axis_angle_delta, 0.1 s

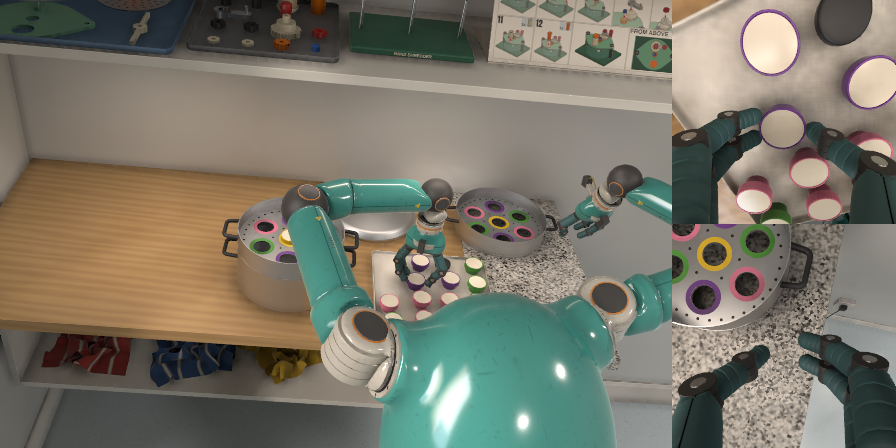R 462 -441 111, 41 -2 -91, -1 -100 2, 26, tips 0 -22 146, 12 21 147, -12 21 147. L 442 -42 34, 0 0 -100, -63 -78 0, 40, tips 0 29 145, 12 -28 147, -12 -28 147. Base. Camera -638 556 1097, 75 -26 -61, -26 -96 10

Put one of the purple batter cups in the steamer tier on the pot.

right thumb: 0.0 0.0 0.0; index: 0.0 0.0 0.0; middle: 0.0 0.0 0.0
left position: 0.0 0.0 -0.1; gripper: 2.4; thumb: 0.0 -0.5 -0.1; index: 0.0 0.4 -0.1; middle: 0.0 0.4 -0.1
base: 0.0 0.0 0.0
